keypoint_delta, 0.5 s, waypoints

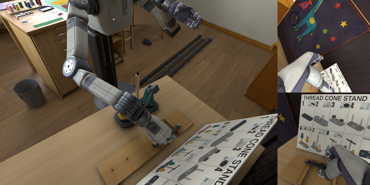R 130 544 302, 44 83 34, 61 0 -79, 22, tips 15 21 125, 15 72 126, 6 43 74, -10 40 66, -21 39 59. L 225 253 709, -4 2 -100, -97 -22 4, 96, tips 15 12 123, 21 -106 124, 4 -106 125, -13 -107 122, -28 -104 102. Base. Camera 601, 2 73 69, 100 -2 0

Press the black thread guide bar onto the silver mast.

R499521501504502494498501502t500504500i500498500m500500500r500500500l500500501 L500500500 B500500500
